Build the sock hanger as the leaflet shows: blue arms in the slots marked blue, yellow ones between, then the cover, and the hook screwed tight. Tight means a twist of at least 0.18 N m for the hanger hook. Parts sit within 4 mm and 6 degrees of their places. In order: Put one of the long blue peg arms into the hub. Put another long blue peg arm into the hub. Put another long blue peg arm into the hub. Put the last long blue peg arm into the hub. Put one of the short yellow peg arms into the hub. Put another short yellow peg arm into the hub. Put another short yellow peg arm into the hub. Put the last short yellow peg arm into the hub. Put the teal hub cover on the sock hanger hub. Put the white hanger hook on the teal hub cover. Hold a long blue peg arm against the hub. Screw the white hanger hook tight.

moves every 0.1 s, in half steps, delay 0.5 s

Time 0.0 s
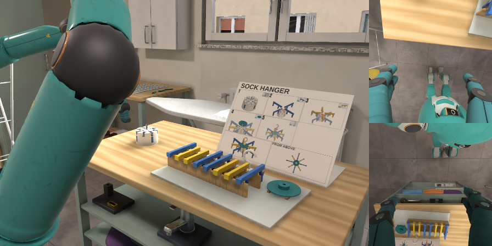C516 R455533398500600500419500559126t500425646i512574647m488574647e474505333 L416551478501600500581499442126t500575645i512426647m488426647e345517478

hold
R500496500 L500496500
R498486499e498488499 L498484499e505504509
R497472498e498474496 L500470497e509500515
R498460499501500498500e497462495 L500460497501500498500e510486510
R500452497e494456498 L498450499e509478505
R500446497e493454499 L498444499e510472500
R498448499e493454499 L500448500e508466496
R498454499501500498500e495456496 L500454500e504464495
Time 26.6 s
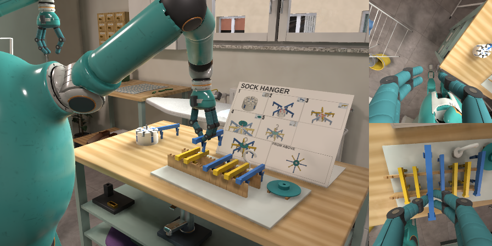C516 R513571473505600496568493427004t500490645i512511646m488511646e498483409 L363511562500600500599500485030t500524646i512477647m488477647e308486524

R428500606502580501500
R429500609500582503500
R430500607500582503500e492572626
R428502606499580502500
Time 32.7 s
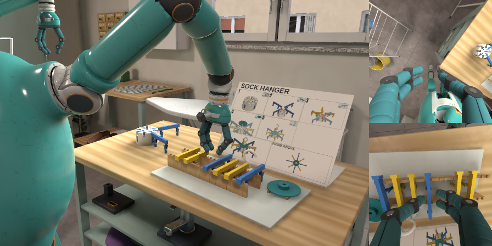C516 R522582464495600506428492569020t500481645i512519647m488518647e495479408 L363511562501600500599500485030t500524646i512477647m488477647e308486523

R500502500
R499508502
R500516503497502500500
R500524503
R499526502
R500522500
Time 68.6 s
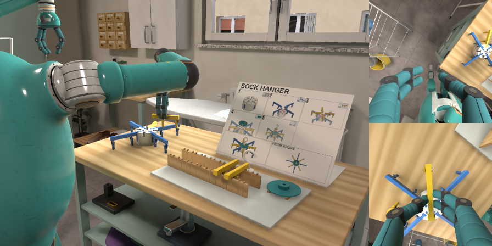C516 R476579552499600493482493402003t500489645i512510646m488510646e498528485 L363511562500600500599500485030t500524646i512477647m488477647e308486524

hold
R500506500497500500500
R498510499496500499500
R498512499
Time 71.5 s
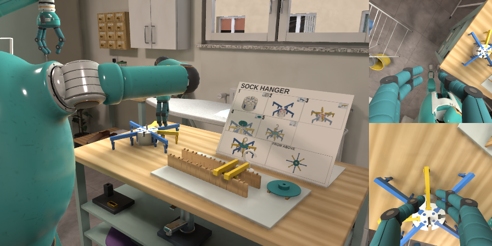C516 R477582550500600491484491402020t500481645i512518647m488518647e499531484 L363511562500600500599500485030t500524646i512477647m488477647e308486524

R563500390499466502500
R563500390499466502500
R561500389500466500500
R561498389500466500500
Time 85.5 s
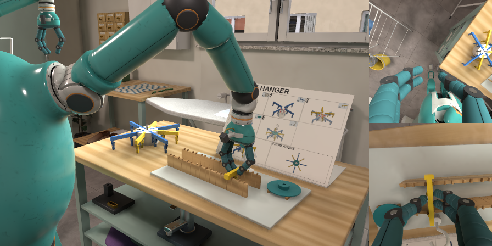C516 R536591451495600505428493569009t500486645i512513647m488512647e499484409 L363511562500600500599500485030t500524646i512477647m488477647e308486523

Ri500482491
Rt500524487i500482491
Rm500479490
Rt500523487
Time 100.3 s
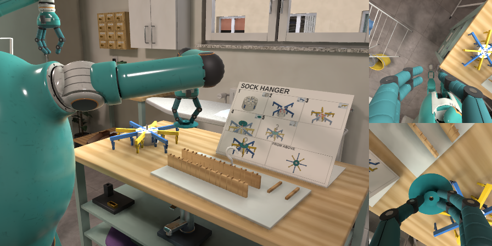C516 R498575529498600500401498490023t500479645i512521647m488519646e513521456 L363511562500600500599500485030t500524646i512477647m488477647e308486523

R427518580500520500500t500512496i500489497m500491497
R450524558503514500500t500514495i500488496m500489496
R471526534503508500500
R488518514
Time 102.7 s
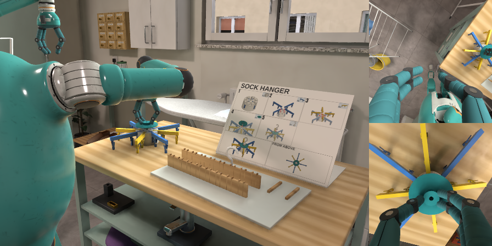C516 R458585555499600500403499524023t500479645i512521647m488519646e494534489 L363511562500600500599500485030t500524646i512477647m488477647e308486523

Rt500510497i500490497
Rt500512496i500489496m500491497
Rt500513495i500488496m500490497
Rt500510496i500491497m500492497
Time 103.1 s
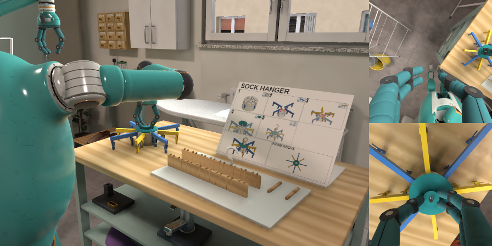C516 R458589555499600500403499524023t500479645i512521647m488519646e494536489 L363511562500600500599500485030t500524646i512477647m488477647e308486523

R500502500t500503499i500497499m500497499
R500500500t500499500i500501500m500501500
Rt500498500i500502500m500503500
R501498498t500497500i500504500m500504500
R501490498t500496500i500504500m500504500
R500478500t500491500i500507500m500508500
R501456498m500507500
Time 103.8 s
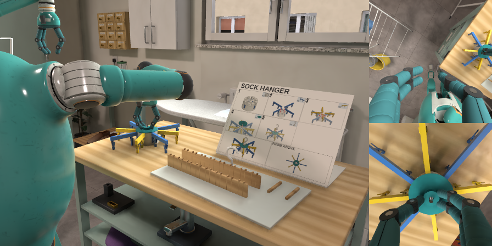C516 R458590555499600500403499524025t500479645i512522647m488520646e494536489 L363511562500600500599500485030t500524646i512477647m488477647e308486523

R506440495500494500500t500496501i500503500m500504500
R520446482500478500500t500498501i500502500m500503500
R537466465500462500500t500498500i500502500m500503500
R555484446500444500500t500498500
R568494435501430498500t500498500i500502500m500502500
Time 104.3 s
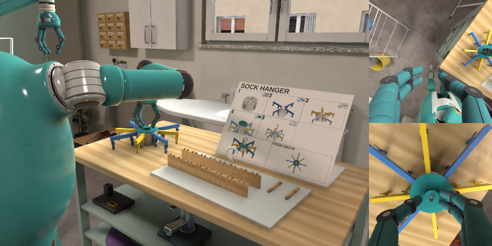C516 R458587555499600500403499524035t500474645i512527647m488525646e494535489 L363511562500600500599500485030t500524646i512477647m488477647e308486523

R574498430501424498500
R575498428500422500500t500498500i500502500m500502500
R575500428500420500500t500499500
R575500428501420498500t500498500i500502500m500502500
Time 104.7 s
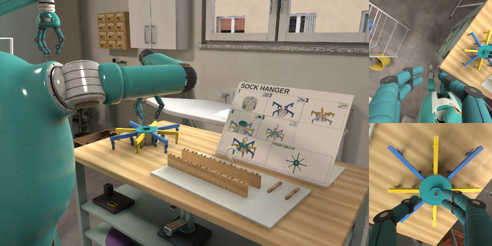C516 R463577551499600500400499508045t500468646i512530647m488530646e498530485 L362511562501600500599500485030t500524646i512477647m488477647e308486523

R576500426501420498500t500499500
R573500427500420497500t500498500i500502500m500502500
R573500427498420499500m500501500
R575500428498422499500i500502500m500502500
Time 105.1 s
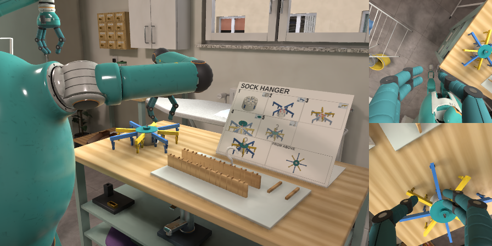C516 R478576536499600500411499455048t500466646i512532647m488532646e509526468 L363511562501600500599500485030t500524646i512477647m488477647e308486523

R575500428501420498500t500499500m500501500
R575500428501420498500t500498500i500502500m500502500
R575498428498420499500
R575500428498420499500t500498500i500502500m500502500
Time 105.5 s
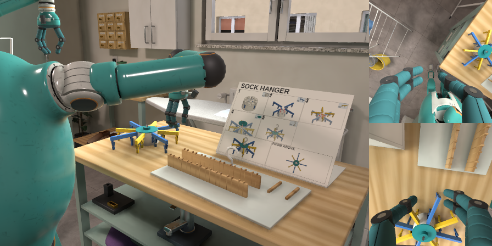C516 R495576520500600500452500412052t500465645i512534647m488534646e515518448 L363511562501600500599500485030t500524646i512477647m488477647e308486523

R575500428500420500500
R575500428500422500500e479464461
R571500433500426497500t500499500i500501500m500501500e483476469
R563500442500434497500
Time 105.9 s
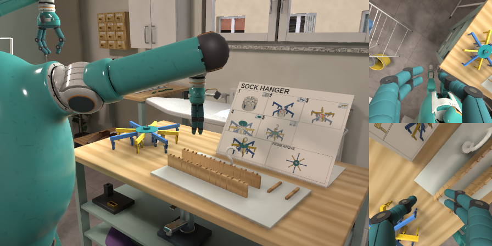C516 R511576504500600500509500400055t500464645i512535647m488535646e513505430 L363511562501600500599500485030t500524646i512477647m488477647e308486523

R543500457498452499500
R524498476500472500500
R512500489500486500500
hold
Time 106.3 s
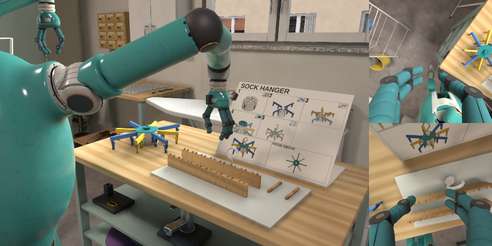C516 R528576488499600500563500422058t500462645i512537647m488537646e508494420 L363511562501600500599500485030t500524646i512477647m488477647e308486523

hold
hold
R494506501498502499500
R492512501
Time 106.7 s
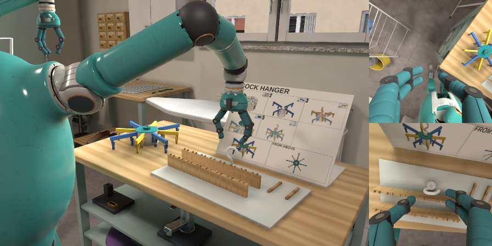C516 R538576479500600500587500450059t500461645i512537647m488537646e505491417 L363511562500600500599500485030t500524646i512477647m488477647e308486523

R494522501
R498530499
R501548498
R500562500t500501500i500499500m500499500
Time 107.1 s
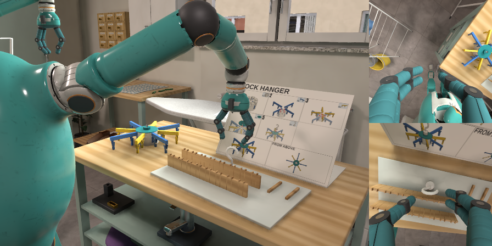C516 R538576478500600500588500452059t500461645i512537647m488537646e505491417 L363511562500600500599500485030t500524646i512477647m488477647e308486523

R500564500
R500556500t500503500i500497500m500497500
R500542500t500504500i500497500m500497500
R500530500t500503500i500497500m500497500
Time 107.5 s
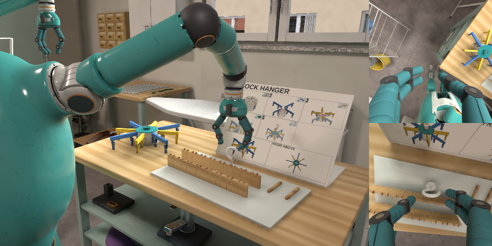C516 R537582479500600500587499451059t500461645i512537647m488537646e506492418 L363511562500600500599500485030t500524646i512477647m488477647e308486523

R500524500t500505500i500495500m500495500
R500524500i500496500m500497500
R500518500t500513497i500490498m500490498
R500510500t500502500i500499500m500499500
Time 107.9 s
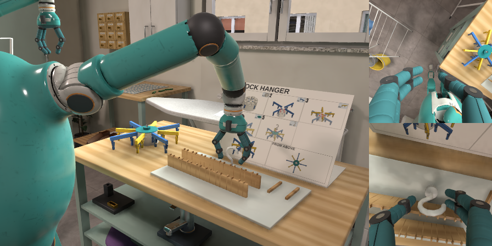C516 R537595479500600499587499451055t500463645i512536647m488536646e509497421 L363511562500600500599500485030t500524646i512477647m488477647e308486523

R500504500t500509498i500493499m500493499
Rt500496501i500501501m500501501
hold
Rt500502502i500497501m500497501
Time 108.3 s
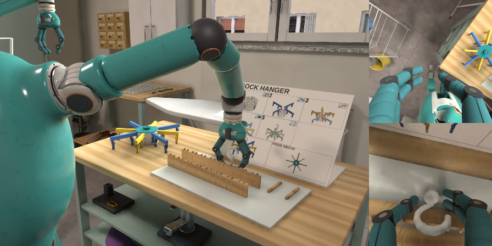C516 R537600478500600499587499451046t500468645i512531647m488532646e510500423 L363511562500600500599500485030t500524646i512477647m488477647e308486523

Rt500504500
Rt500505500i500495500m500495500
Rt500505500i500494500m500495500
Ri500495500m500495500
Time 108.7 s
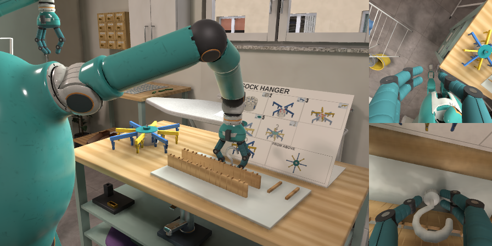C516 R537601479501600499587499451036t500473644i512527646m488527646e511500423 L363511562500600500599500485030t500524646i512477647m488477647e308486523

Rt500505500i500495500m500495500
Rt500499500i500499500m500498500
Rt500509497i500492498m500493498
Rt500519492i500485494m500486495
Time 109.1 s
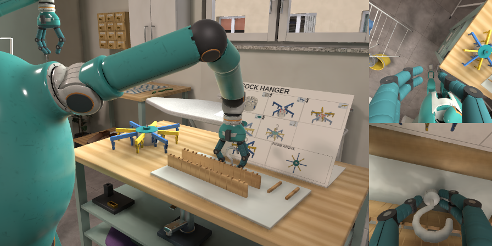C516 R537601479501600499587499451030t500476645i512523647m488523647e511500423 L363511562500600500599500485030t500524646i512477647m488477647e308486523

Rt500526488i500480492m500481493
Rm500482493
Ri500480492m500481493
Rt500524489
hold
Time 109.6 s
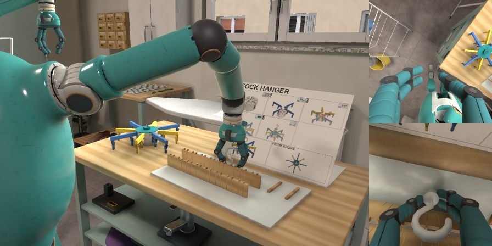C516 R537601479501600499587499451024t500479645i512520647m488520647e511500423 L363511562500600500599500485030t500524646i512477647m488477647e308486523

hold
R500490500 L508508496501492498500e497496498
R500474500 L517518490501480498500e493490493
R500446500 L534536480502460494500e488486489
R499426502500498500500 L550554471502442490500e489490492
R490420510500492500500 L560564464501430488500
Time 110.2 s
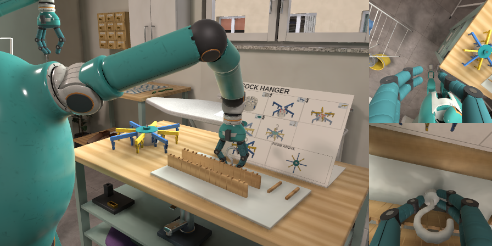C516 R537601479501600499587499451021t500481645i512519647m488519646e511500423 L363511562500600500599500485030t500524646i512477647m488477647e308486523

R477430526499480502500 L565572463498422486500
R454458551499460502500 L568574462496420485500
R431480574500440500500 L566572461496420485500
R416494588500428500500 L566572461496422485500
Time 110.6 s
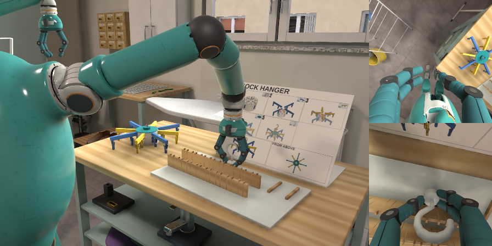C516 R537595479500600499587499451021t500481645i512519647m488519646e509497421 L367516560502600502600498501030t500524646i512477647m488477647e306484522

R412498594500422500500 L568572459494420484500
R409500598499422502500 L568572459491420481500
R409500598502422501500 L566570461489422480500
R409502598502420501500e511568593 L566572461488422482500
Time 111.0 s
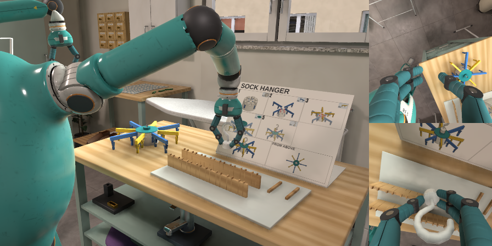C516 R532581484500600500594500466021t500481645i512519647m488519646e508494420 L381531552510599504583489554030t500524646i512477647m488477647e307485523

R411500596500422500500e499562602 L566572461487422481500
R409500598500422500500 L568574462485424480500
R409500598502422501500 L567572464485426480500
R409502595502422501500 L562578470485436482500
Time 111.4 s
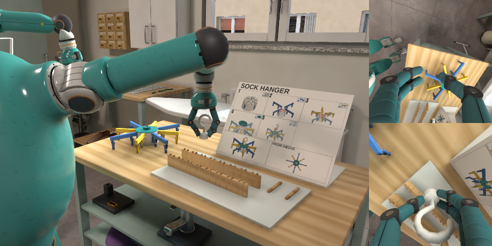C516 R513580504500600499597500523021t500481645i512519647m488519646e513507432 L396547544518598509537485592030t500524646i512477647m488477647e312487525

R409502595502422501500 L556580483487450484500
R414502591501426498500 L544572499492470490500
R423500583501432498500 L531562507496486495500
R444500559503450500500 L518542510
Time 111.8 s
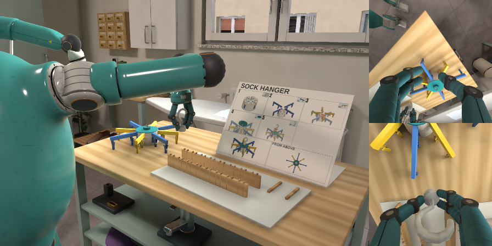C516 R493580526500600500567500574021t500481645i512519647m488519646e513521454 L411563536526596512479494597030t500524646i512477647m488477647e323490526

R467500533502470501500 L508524506
R486500512 L503510502
R497500505
R500500500501500498500 L500500500500498500500
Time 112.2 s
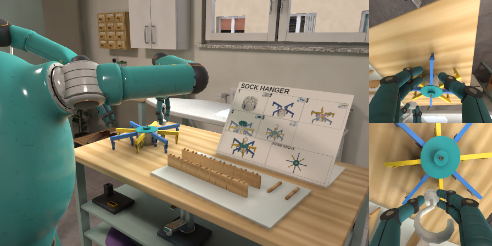C516 R473580547500600499515501599021t500481645i512519647m488519646e503529478 L424579532531594514445506583030t500524646i512477647m488477647e336497527

R500500500
L500500500500500500500
R500500500 Lt500499500i500501500m500501500
R494502498 L500504500
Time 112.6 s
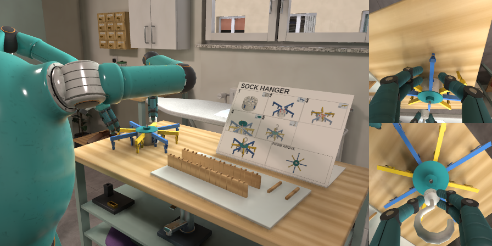C516 R465580555500600500489500599021t500481645i512519647m488519646e496530488 L426586533532594514443507582030t500524646i512477647m488477647e339502528

R487502498500498500500 L500508500t500497500i500503500m500503500
R477504498 L499514502t500496499i500503499m500503499
R470506498500498500500 L499520502t500497500i500503500m500503500
R475506497 L499520502t500497499i500503499m500503499
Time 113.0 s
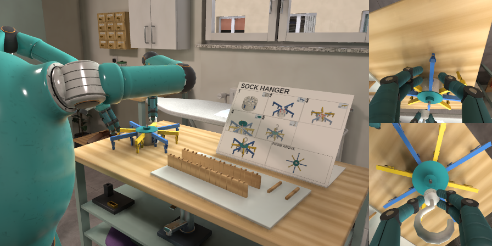C516 R465580555500600500489500599021t500481645i512519647m488519646e496530488 L426586533532594514442507581030t500524646i512477647m488477647e339502528

R486504500 L499518502t500501500i500499500m500499500
R494504501 L500518500t500500501i500500501m500500501
R498508499 L500518500t500501501i500500501m500500501
R501512498 L500514500
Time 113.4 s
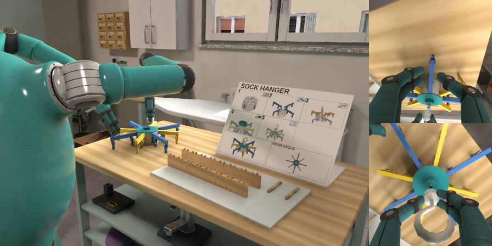C516 R461581555500600500488500599021t500481645i512519647m488519646e495531488 L426588534532594514442507581024t500521645i512480646m488480646e340503528

R500514500 L500510500
R500512500
R500508500
hold
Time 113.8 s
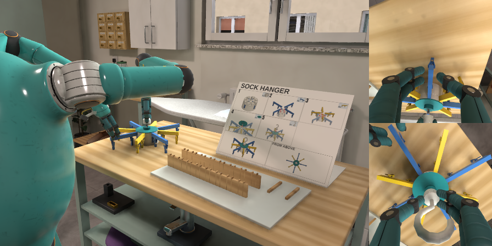C516 R458582555501600500487500599021t500481645i512519647m488519646e494532490 L426592534532594514443507582023t500520646i512480647m488480647e340505528

hold
R500504500499516502500 Lt500495500i500505500m500505500
R500504500499536502500 Lt500494500i500506500m500506500
R500504500499566502500 Lt500494500i500506500m500506500
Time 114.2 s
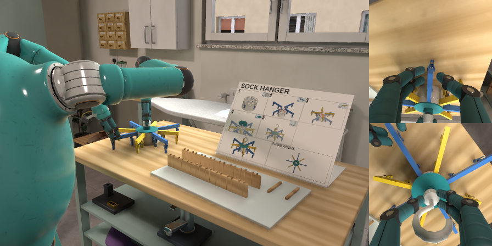C516 R458584555500600500487500599021t500481645i512519646m488519646e494533489 L426594534532594514442507581022t500520646i512481647m488481647e341507529

R500504500499592502500 Lt500498499i500502499m500502499
R500504500497606500500 Lt500494498i500505498m500505498
R500504500497610500500 Lt500497500i500503500m500503500
R499504502499610502500 Lt500495499i500504499m500504499
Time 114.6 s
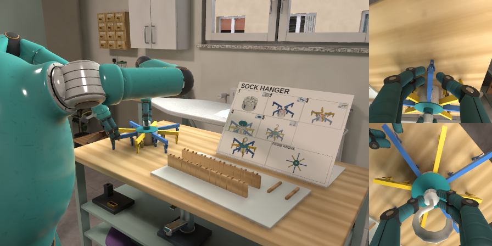C516 R458584555500600500496500600021t500481645i512519646m488519646e494533489 L426594534532594514442507581018t500518646i512483647m488483647e341507529

R499504502499608502500 Lt500491496i500507497m500508497
R500504500498608503500 Lt500489494i500509496m500509496
R499504502499610502500 Lt500491496i500507497m500507497
R499504502499610502500 Lt500492497
